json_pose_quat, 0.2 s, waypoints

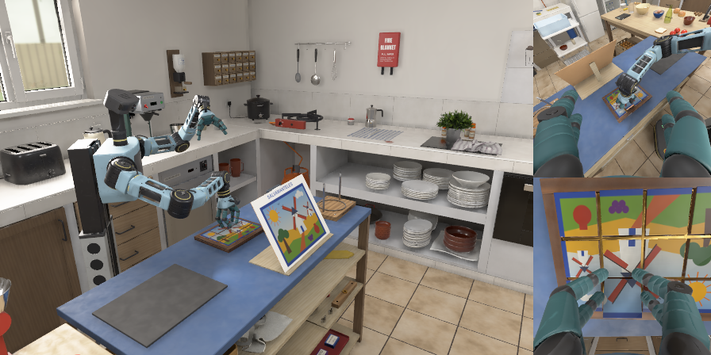R 512 -112 43, 13 -9 -99, -75 -67 -4, 29, tips 19 -25 130, 19 20 129, -19 34 131, -19 -33 131. L 464 86 436, 15 -80 -57, -99 -9 -13, 112, tips 19 66 131, 19 -66 131, -19 -66 131, -19 66 131. Base. Camera 389 -1820 848, 17 93 -32, 98 -18 -2
{"right": {"position": [0.512, -0.112, 0.043], "rotation": [0.015, 0.909, -0.409, 0.078], "gripper": 0.029, "thumb": [0.019, -0.025, 0.130], "index": [0.019, 0.020, 0.129], "middle": [-0.019, 0.034, 0.131], "ring": [-0.019, -0.033, 0.131]}, "left": {"position": [0.464, 0.086, 0.436], "rotation": [0.264, 0.634, -0.620, 0.379], "gripper": 0.112, "thumb": [0.019, 0.066, 0.131], "index": [0.019, -0.066, 0.131], "middle": [-0.019, -0.066, 0.131], "ring": [-0.019, 0.066, 0.131]}, "base": [0.000, 0.000, 0.000]}

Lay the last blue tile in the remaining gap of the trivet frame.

{"right": {"position": [0.512, -0.113, 0.043], "rotation": [0.015, 0.909, -0.409, 0.079], "gripper": 0.077, "thumb": [0.019, -0.048, 0.131], "index": [0.019, 0.048, 0.131], "middle": [-0.019, 0.048, 0.131], "ring": [-0.019, -0.048, 0.131]}}
